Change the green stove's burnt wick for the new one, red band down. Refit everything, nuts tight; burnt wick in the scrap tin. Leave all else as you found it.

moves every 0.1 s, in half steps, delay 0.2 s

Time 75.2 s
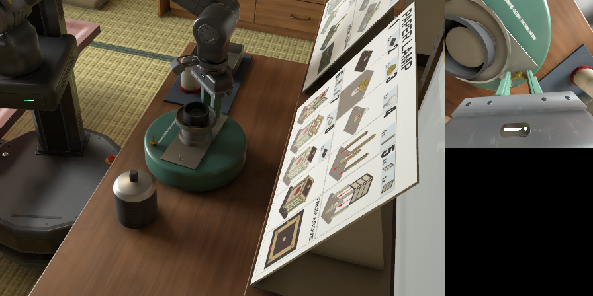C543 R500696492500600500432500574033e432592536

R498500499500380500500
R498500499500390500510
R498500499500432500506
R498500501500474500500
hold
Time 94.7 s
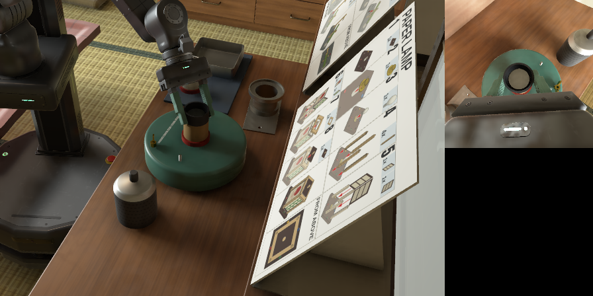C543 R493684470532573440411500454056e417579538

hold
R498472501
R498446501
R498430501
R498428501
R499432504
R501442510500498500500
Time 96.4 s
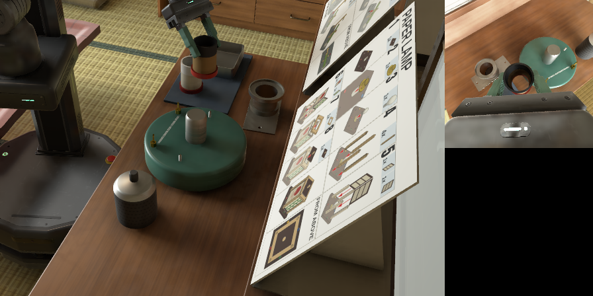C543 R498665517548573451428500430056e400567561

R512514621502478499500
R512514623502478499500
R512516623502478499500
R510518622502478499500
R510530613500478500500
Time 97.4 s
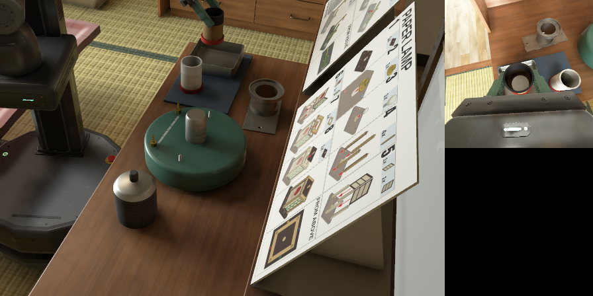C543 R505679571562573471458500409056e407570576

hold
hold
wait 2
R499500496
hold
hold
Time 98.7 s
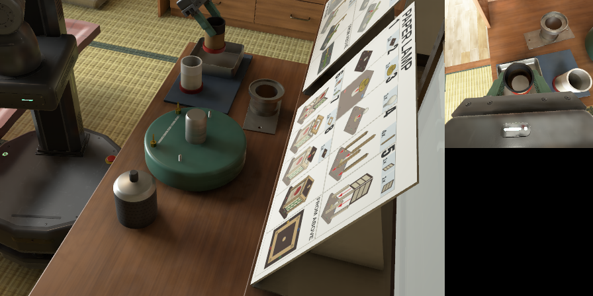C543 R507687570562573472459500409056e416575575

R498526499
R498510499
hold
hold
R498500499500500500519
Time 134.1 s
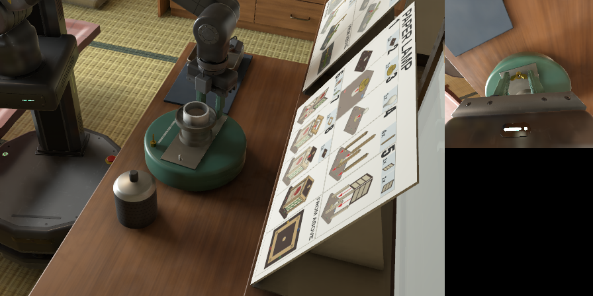C543 R500696492499600500583500445039e433592536

R498498499500384500500
R500498500500380500500
R498498501500380500500
R498498501500382500500
R498498501500382500500
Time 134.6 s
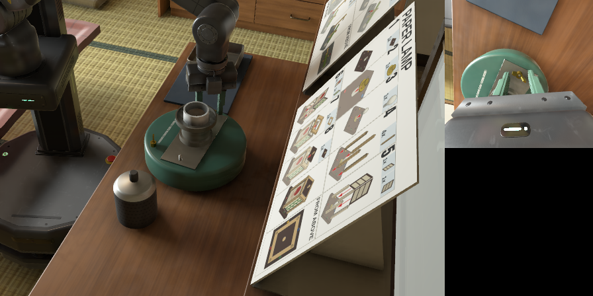C543 R500696492500600499592500538039e432591536

R498500501500380500500
R498500501500380500500
R498498501500382500500
R498498501500382500500
R498498501500380500500
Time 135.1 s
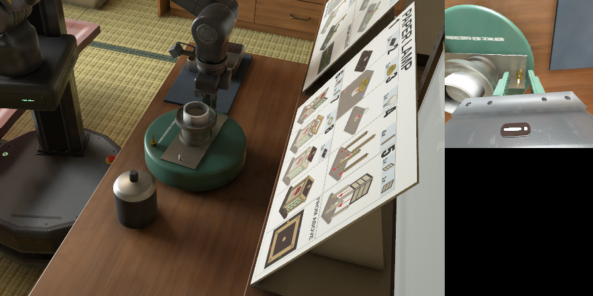C543 R500696492500600500506500600039e432591536

R500498500500380500500
R501498502500400500485
R499498502500446500500
R496498501500484500500
hold
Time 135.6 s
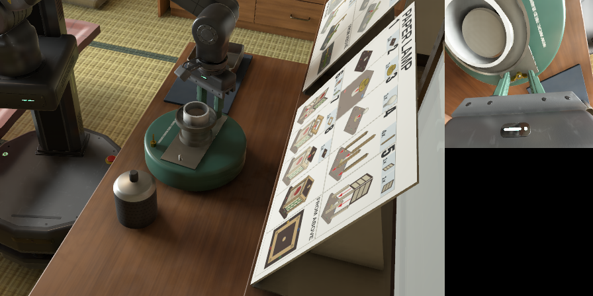C543 R500696492500600500419500558039e432591536

hold
hold
R498500501500518500500
R498500501500564500500
R498498501500604500500
R498498501500618500500
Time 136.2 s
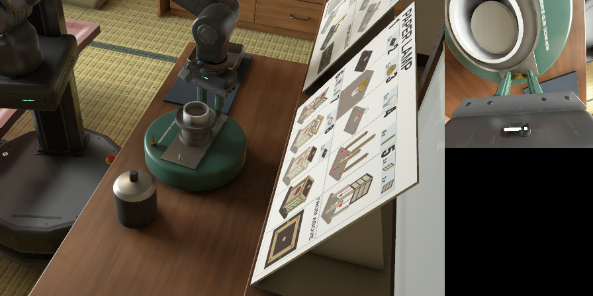C543 R500696492500600500424500565033e432591536

R498498501500620500500
R498498499500620500500
R498498499500618500500
R496498499500618500500
R496498499500620500500
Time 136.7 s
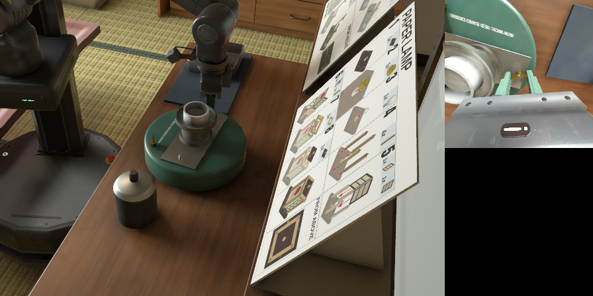C543 R500696492500600500524500597033e432591536

R496498501500620500500
R496498501500620500500
R496498501500620500500
R496498499500620500500
R496498499500618500500
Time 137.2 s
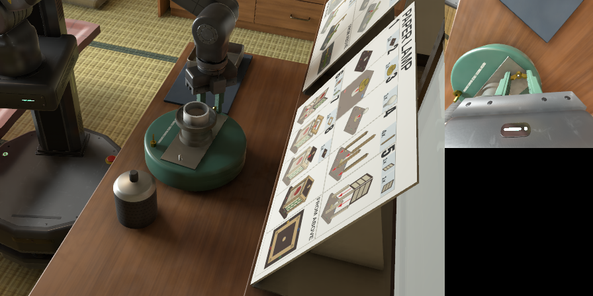C543 R500696492500600500598500520033e432591536

R496498499500600500510
R496498499500556500506
hold
hold
hold
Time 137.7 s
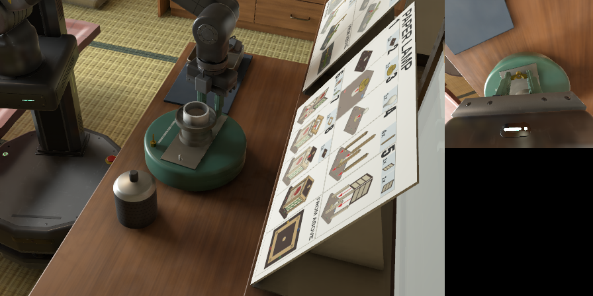C543 R500696492500600500582500443033e432591536

hold
R501500502500480500500
R501502502500436500500
R498502501500398500500
R498500501500382500500
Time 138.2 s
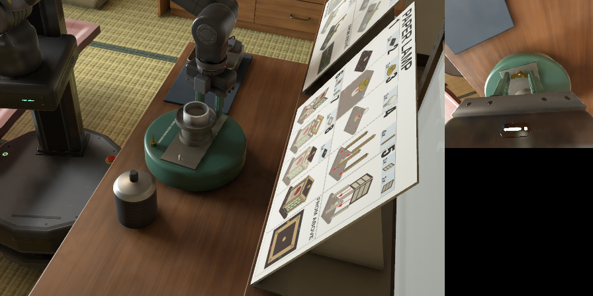C543 R500696492500600500589500454039e432591536

R498498501500380500500
R500498500500380500500
R498500501500382500500
R498500501500382500500
R498498501500380500500
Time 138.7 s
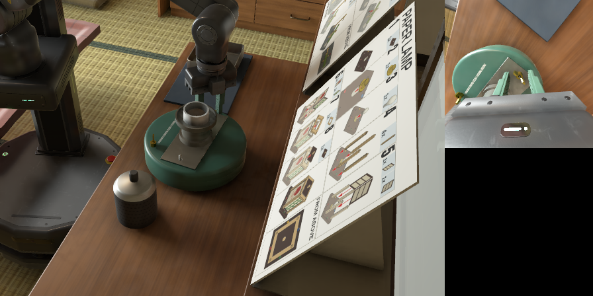C543 R500697492500600500581500558039e432592536

R498498501500380500500
R498498501500382500500
R498498501500382500500
R498498501500380500500
R498498501500380500500
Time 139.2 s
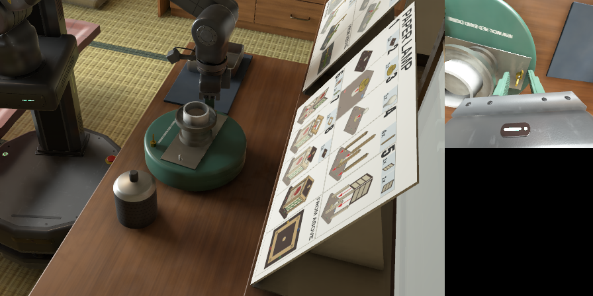C543 R500697492500600500484500599039e432592536

R498498501500400500485
R498498501499446498500
R498500501499484498500
hold
hold
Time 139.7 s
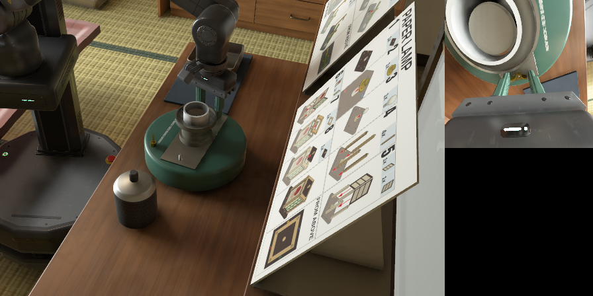C543 R500697492501600500417500556039e432591536

R499498502
R499498502500518500500
R499498502500564500500
R499498502500604500500
R498498501500618500500
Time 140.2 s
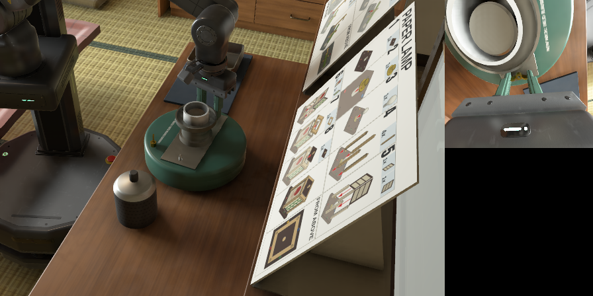C543 R500697492501600500425500566033e432591536

R498498501500618500500
R500498500500618500500
R500498500500620500500
R500498500500620500500
R499498498500620500500
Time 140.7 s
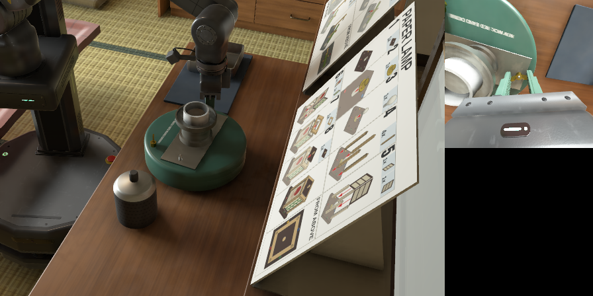C543 R500697492500600500524500597033e432591536

R499498498500620500500
R499498498500618500500
R498498499500618500500
R498498499500620500500
R497498497500620500500
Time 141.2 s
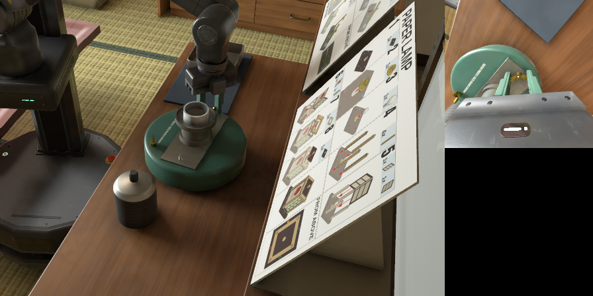C543 R500697492500600500598500521033e433592536

R497498497500602500510
R495498497500556500506
hold
hold
R500498500500480500500
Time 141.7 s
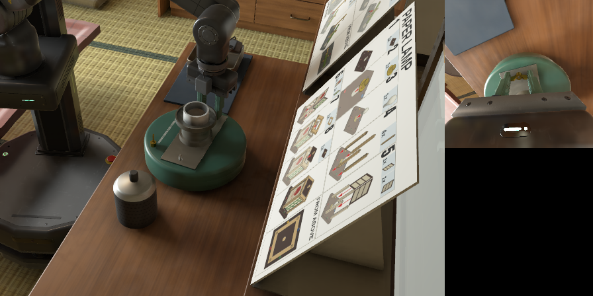C543 R500697492500600500582500443043e432592536

R501498502500434500500
R499498502500398500500
R498498501500384500500
R498498501500380500500
R498498501500380500500
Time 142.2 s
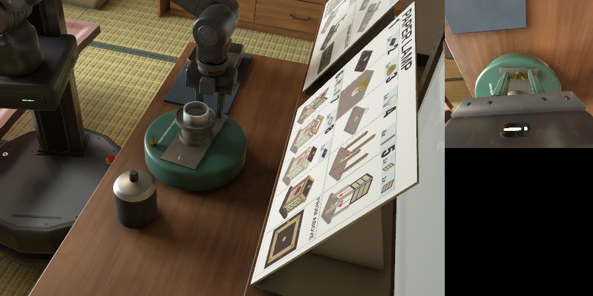C543 R500697492500600500600500494039e432592536

R498498501500380500500
R498498501500382500500
R498500501500382500500
R498500501500380500500
R498498501500380500500
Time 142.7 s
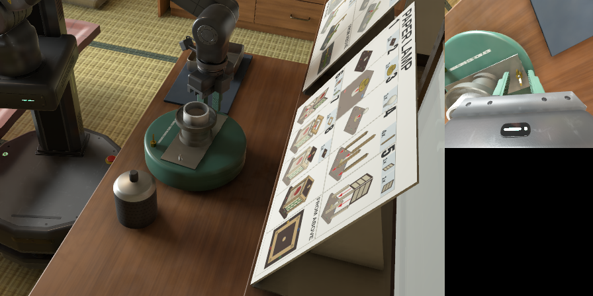C543 R500697492500600500549500587039e432592536

R498498501500382500500
R498498501500382500500
R498498501500380500500
R500498500500398500500
R500498500500446500500
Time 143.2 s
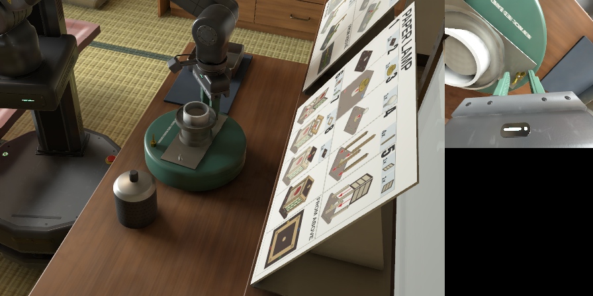C543 R500697492500600500442500582039e432592536

R498500501500484500500
hold
hold
R498498501499502498485
hold
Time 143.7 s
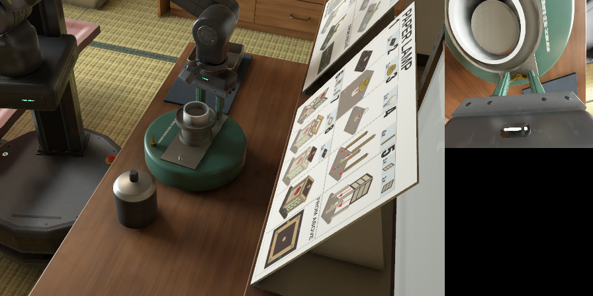C543 R500697492500600500417500556039e433592536

R498498501500500500500
hold
hold
hold
R498498501500518500500
R498498501500564500500
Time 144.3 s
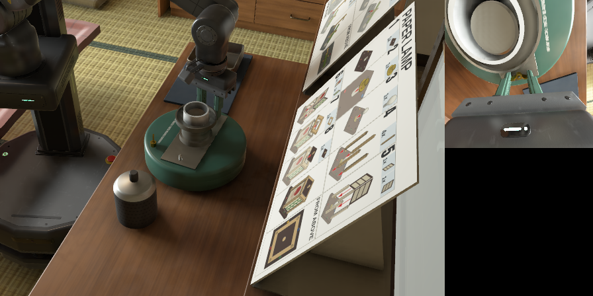C543 R500697492500600500417500556033e432591536

R498498501500604500500
R498498501500618500500
R498498501500618500500
R498498501500618500500
R500498500500620500500
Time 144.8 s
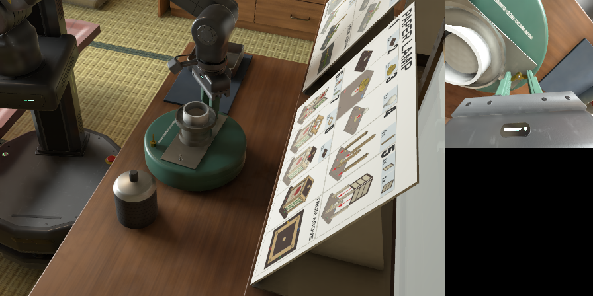C543 R500697492500600500480500598033e432591536

R500498500500620500500
R499498498500620500500
R499498498499620498500
R498498499499618498500
R498498499500618500500
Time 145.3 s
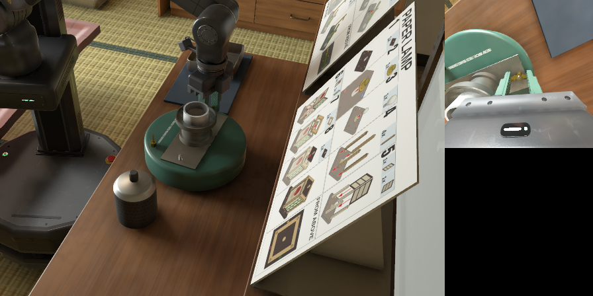C543 R500697492500600500580500560033e432592536

R498498499500620500500
R498498499500620500500
R498498499500600500510
R498498499500556500506
hold
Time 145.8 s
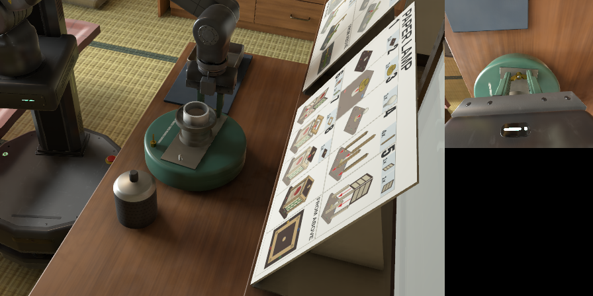C543 R500697492500600500590500456033e433592536

hold
R498498499500480500500
R498498501500434500500
R498498501500396500500
R498498501500384500500
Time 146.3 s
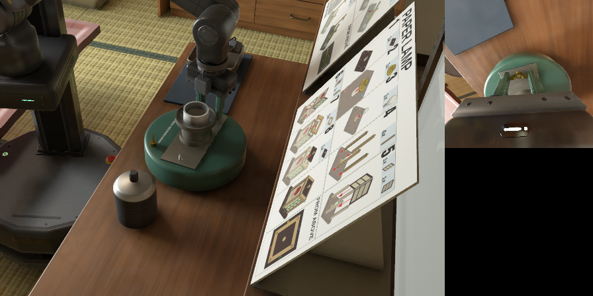C543 R500697492500600500589500453039e433592536

R498498501500382500500
R498498501500380500500
R498498501500380500500
R498500501500382500500
R499500502500382500500
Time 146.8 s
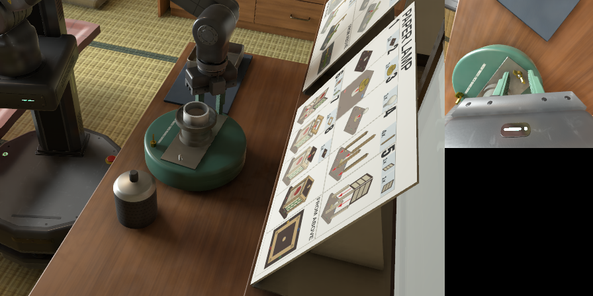C543 R500697492500600500582500558039e432592536

R499498502500380500500
R498498501500380500500
R498498501500380500500
R498498501500382500500
R498498501500382500500
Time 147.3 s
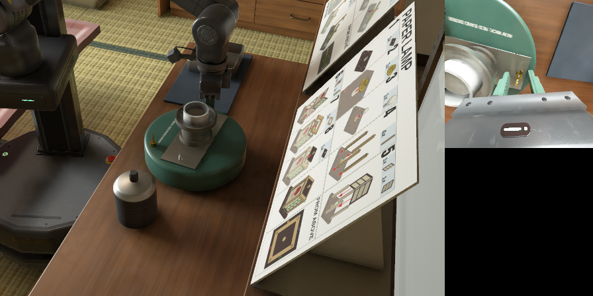C543 R500697492500600500483500599039e432592536

R498498501500400500485
R498498501500444500500
hold
hold
hold
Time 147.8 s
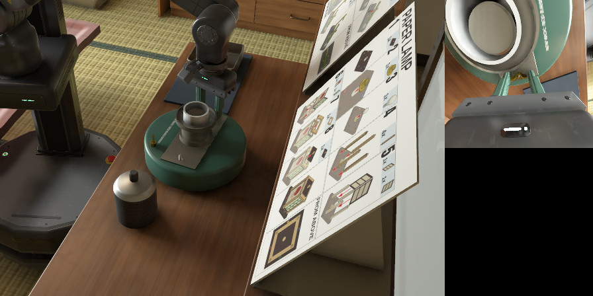C543 R500697492500600500417500556033e432592536

hold
R498500501500520500500
R498500501500564500500
R498500501500602500500
R498498501500618500500
R498498501499620498500
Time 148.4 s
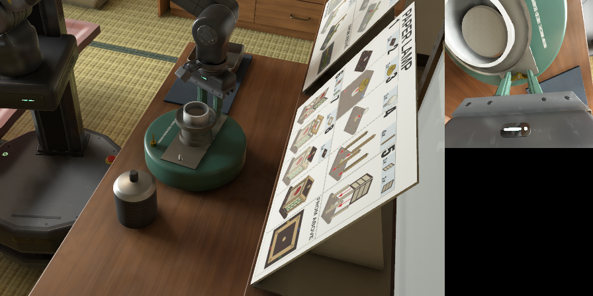C543 R500697492500600500439500579033e432592536

R500498500499618498500
R500498500500618500500
R499498498500620500500
R499498498500620500500
R498498499500620500500
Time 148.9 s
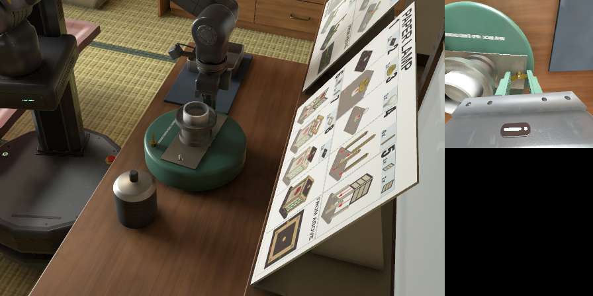C543 R500697492500600500545500589033e432592536

R498498499500620500500
R498498499500618500500
R498498499498618501500
R498498499498620501500
R498498499500602500510
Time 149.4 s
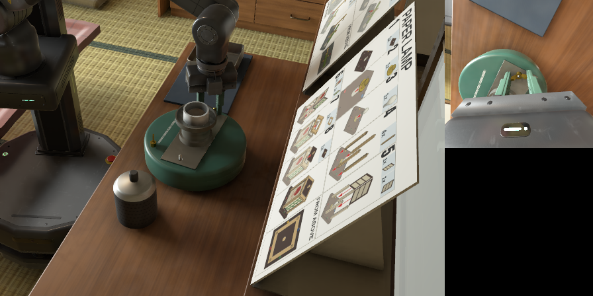C543 R500697492500600500600500498033e432592536

R498498499500556500506
hold
hold
hold
hold
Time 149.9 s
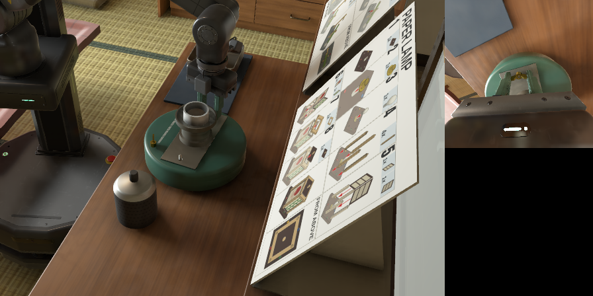C543 R500697492500600500582500443039e432592536

R498498501500482500500
R498498501500440500500
R498498501500406500500
R498498501500392500500
R498500501500390500500
